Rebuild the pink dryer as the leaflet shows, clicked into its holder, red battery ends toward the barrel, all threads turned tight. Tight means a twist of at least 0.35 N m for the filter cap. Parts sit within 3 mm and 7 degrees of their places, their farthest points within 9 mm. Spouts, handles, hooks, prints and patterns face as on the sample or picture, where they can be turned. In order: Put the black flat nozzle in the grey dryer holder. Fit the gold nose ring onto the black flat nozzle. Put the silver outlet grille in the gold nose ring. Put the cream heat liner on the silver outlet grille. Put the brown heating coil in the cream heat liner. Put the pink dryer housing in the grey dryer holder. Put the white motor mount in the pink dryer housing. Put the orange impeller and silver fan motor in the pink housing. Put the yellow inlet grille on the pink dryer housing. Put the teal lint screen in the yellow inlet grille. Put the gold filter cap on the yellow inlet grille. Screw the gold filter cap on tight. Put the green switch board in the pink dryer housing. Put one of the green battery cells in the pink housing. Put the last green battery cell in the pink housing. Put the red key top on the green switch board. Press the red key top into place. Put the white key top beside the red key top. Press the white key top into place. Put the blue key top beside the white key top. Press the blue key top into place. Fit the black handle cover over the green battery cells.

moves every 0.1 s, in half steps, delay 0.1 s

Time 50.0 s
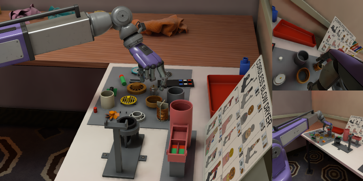C529 R507675576500600500577500436069t515505622i524589623m506590623r492531578l482532571e460627584

R499522503500498500500
hold
hold
hold
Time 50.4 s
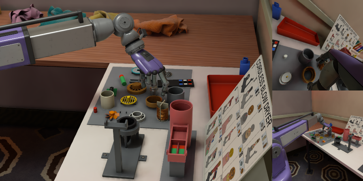C529 R508679577500600499577500437069t515505622i524589623m506590623r492531578l482532571e460630584

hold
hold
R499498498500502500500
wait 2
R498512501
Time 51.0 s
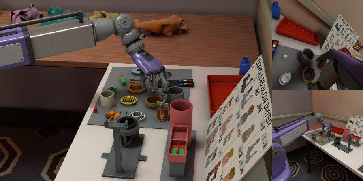C529 R508679577500600499577500436069t515505622i524589623m506590623r492531578l482532571e460630584

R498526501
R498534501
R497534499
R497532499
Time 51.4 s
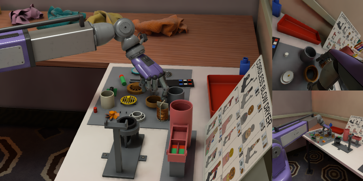C529 R508684578500600499577500436069t515505622i524589623m506590623r492531578l482532571e460633584

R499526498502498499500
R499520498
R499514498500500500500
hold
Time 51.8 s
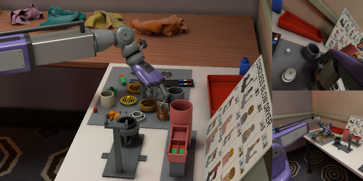C529 R508690577500600500577500437069t515505622i524589623m506590623r492531578l482532571e460639584

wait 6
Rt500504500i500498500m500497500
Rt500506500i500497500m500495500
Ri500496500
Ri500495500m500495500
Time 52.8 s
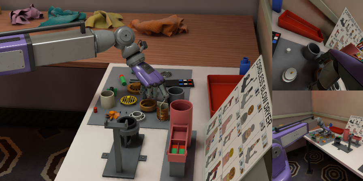C529 R508690578500600500577500436063t515509622i524587623m506586623r492531578l482532571e460639584

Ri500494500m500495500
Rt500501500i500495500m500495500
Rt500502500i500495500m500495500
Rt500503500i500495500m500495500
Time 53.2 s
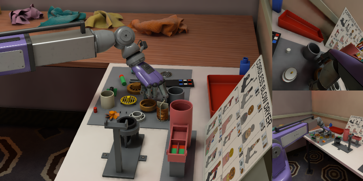C529 R508690578500600500577500436054t515511622i524581623m506581623r492531578l482532571e460639584

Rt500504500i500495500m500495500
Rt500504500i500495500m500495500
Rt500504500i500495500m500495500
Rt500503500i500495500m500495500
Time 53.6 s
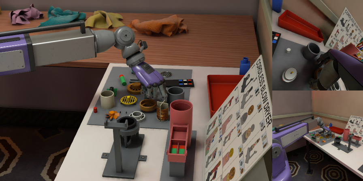C529 R508690578500600500577500436045t515515622i524575623m506575623r492531578l482532571e460639584

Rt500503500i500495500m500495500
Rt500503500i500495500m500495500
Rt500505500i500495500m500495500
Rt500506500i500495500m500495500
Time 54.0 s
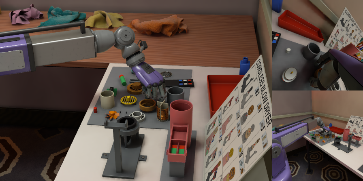C529 R508690578500600500577500436034t515519622i524569623m506569623r492531578l482532571e460639584

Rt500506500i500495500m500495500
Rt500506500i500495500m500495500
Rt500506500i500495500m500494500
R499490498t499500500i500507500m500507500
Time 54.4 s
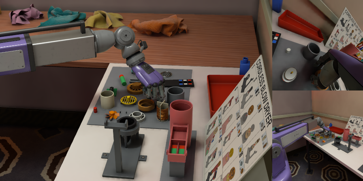C529 R508690578500600500577500436022t516526622i524563623m506563623r492531578l482532571e460639584

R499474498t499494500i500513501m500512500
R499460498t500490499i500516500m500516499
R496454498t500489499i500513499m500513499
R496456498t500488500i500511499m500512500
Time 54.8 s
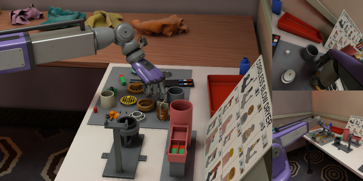C529 R508686577500600500577500436036t515522622i524573624m506573623r492531578l482532571e460636584

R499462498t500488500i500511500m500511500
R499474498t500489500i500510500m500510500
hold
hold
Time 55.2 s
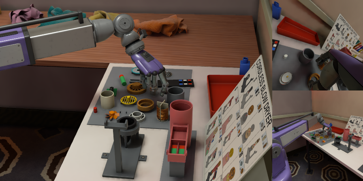C529 R508679577500600500577500436063t515508622i524587623m506587623r492531578l482532571e460630584

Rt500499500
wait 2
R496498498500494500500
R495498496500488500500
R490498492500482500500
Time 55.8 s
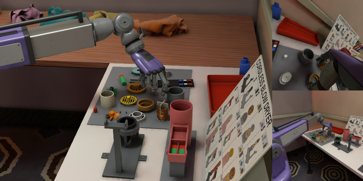C529 R508679577500600500578500437070t515505622i524590623m506590623r492531578l482532571e460630584

R487498492500478500500
R483496489502470499500
R481496489502464499500
R480498487500462500500
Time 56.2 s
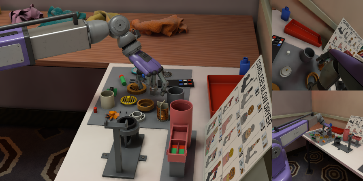C529 R506678576500600500587500450070t515505622i524590623m506590623r492531578l482532571e455630579

R481498489500464500500
R483498489500468500500
R486498490500474500500
R488498493500480500500
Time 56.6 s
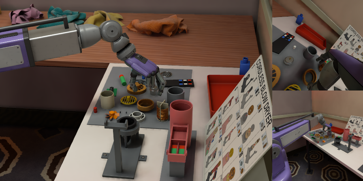C529 R502678574500600499597500475070t515505622i524590623m506590623r492531578l482532571e449630570

R491498494500486500500
hold
hold
hold
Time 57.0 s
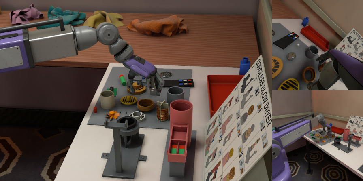C529 R501678573500600499599500483070t515505622i524590623m506590623r492531578l482532571e448630568

hold
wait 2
R499514498
R498528497
R498536497502498499500
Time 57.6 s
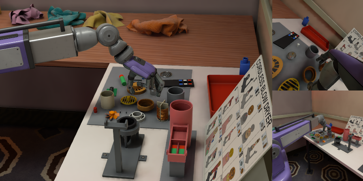C529 R501681573500600499599500483070t515505622i524590623m506590623r492531578l482532571e448632568

R496532498
R497530499
R499526498
R500518500
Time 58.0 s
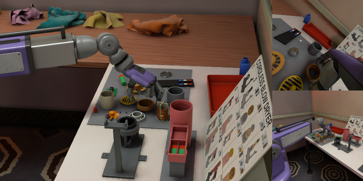C529 R501687573500600500599500484070t515505622i524590623m506590623r492531578l482532571e448636568

R499512498
R497506499
hold
hold
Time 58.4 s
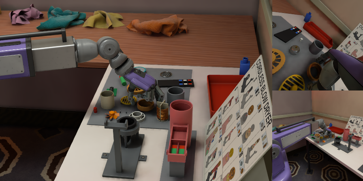C529 R501690573500600500599500484070t515505622i524590623m506590623r492531578l482532571e448639568

hold
Rt500503500i500498500m500496500
R499498498500502500500t500504500i500496500m500495500
Rt500504500i500495500m500495500
R499498498500500500500t500504500i500494500m500495500
Ri500494500m500495500
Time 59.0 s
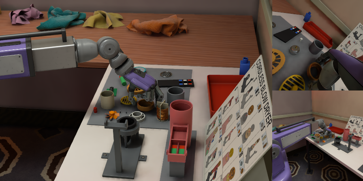C529 R501690573500600500599500483061t515509622i524585623m506585623r492531578l482532571e448639568

Ri500493500m500495500
Rt500502500i500494500m500495500
Rt500503500i500494500m500495500
Rt500504500i500495500m500495500
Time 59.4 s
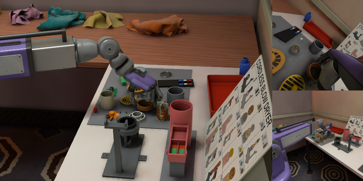C529 R501690573500600500599500484053t515511622i524578623m506579623r492531578l482532571e448639568

Rt500502500i499500500m501500500
Rt500511499i499496500m500496499r500499498l501500499
Rt501520496i499491499m500491498r500499496l502499496
Rt502525495i499487499m499487497
Rr500499496l502499496
Rt502525494i498485498m499485496r500499496l502499496
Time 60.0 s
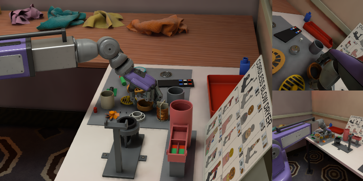C529 R501690573500600500599500484049t515514622i524577623m506578623r492531575l483531567e448639568

Rr500499496l501499496
R499496498r500499496l501499496
R499482498i499486498m500486497r500499496l501500497
R499464498r500499496l501500497
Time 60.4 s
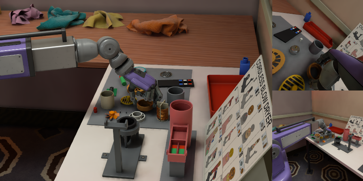C529 R501689572500600500599500484048t515514622i523577623m506577623r492529571l484530562e448639568

R497444495r500499496
R493430486
R487420466r500500496l500501499
R483418444
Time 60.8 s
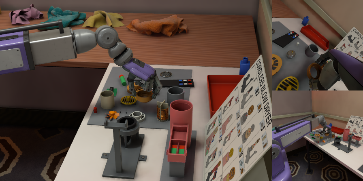C529 R500678571500600500599500484048t515514622i524577623m506577623r492528568l484530559e447631567

R476432423
R470450407r499500497l500501499
R468470397
R469484394
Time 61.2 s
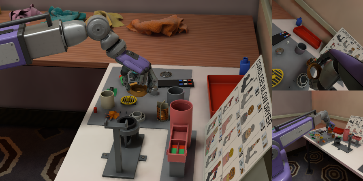C529 R495666553501600500599500484048t515514622i524577623m506577623r492529565l483531557e441619551

R469498394
R469504401
R473508415
R478508430
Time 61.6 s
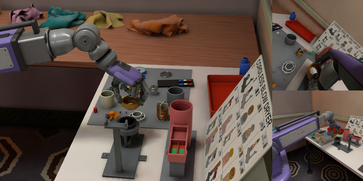C529 R489666535501600500599499484048t515514622i524577623m506577623r492529564l483531557e437620538

R483508449
R487506466
R492504481
hold
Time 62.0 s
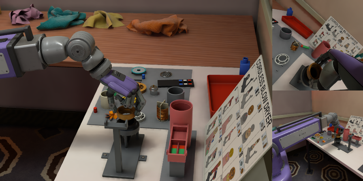C529 R487668526500600500599500484048t515514622i524577623m506577623r492529564l483531557e433621530

R499498498
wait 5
R499500498t501525494r500500498
R499506498
R501510497498500501500
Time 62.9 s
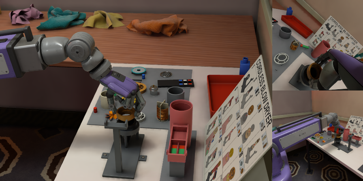C529 R487668526500600500599500484048t515514622i524577623m506577623r492529564l483531557e433621529

R501510497
R499510498
R499510498
R499510498
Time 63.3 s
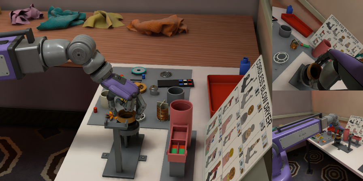C529 R487670525500600499599500484048t515514622i524576623m506577623r492529564l483531556e434624529

R499506498
hold
hold
R497504499t502530491i498483497m500484495
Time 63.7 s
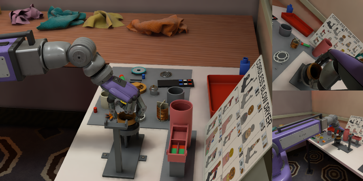C529 R487672525500600499599500484048t515514622i524576623m506577623r492529564l483531556e434624529

R497510499t504543484i498476495m500477492l501500501
R499514498t504544483m500476492
R499516498t504544483i497475495
R500522500
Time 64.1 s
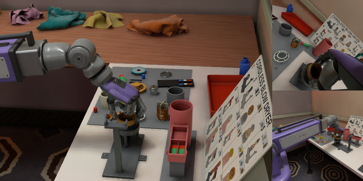C529 R487673525500600499599500483047t515515622i525576623m507577623r492529564l483531556e434625529

R500526500t505544482i497476495
R499526498
R499520498
R499506498
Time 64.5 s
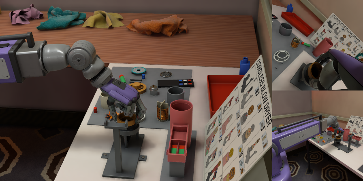C529 R487674525501600499599499484047t515515622i525576623m507578623r492529564l483531556e434627529

R499492498
R499492498
R499492498
hold
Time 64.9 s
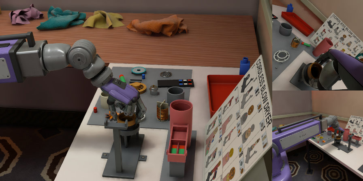C529 R487673525500600499599500484047t515515623i525576623m507578623r492529564l483531556e434626529

hold
R497498499
hold
hold
hold
R499498498500500500500
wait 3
R499496498t502533490i497483497m499483495r500500499
R499494498t500510499i499495500m500495499l501500500
Rt500499500i500501500m500501500r499500500l499500500
R499494498r499500500l500500501
Ri500501500m500501500r499500500l500500501
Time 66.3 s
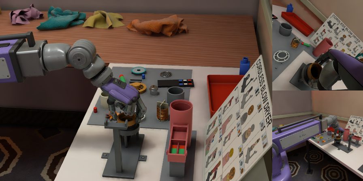C529 R487673525500600499599500484051t515512623i525577623m507579623r492529564l482531556e434626529

Rt500500499i500501500m500501500r501500500l501500500
Rt500498499i500503500m500503500
Rt500495499i500506500m500506500r500500503l501500504
Rt500493500i499508500m500509500l500501506
